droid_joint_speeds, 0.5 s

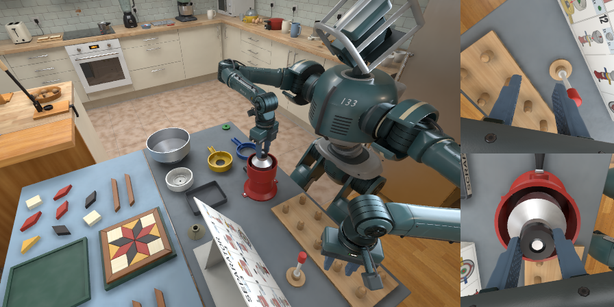R joints 100 35 -92 125 99 -88 165, 330 -89 211, 0 0 -100, -96 -27 0, 37. L joints 98 72 -94 108 -87 92 -100, 420 360 203, 1 -1 -100, 71 -71 1, 38. Torso joints 365. Base. Camera 751 469 779, -35 -69 -64, -88 47 -4

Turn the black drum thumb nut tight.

[-0.02, 0.01, 0.03, 0.00, 0.00, -0.02, -0.40, 0.53, 0.00, 0.00, 0.00, 0.00, 0.00, 0.00, 0.00, 0.66, 0.000, 0.000, 0.000, 0.000]
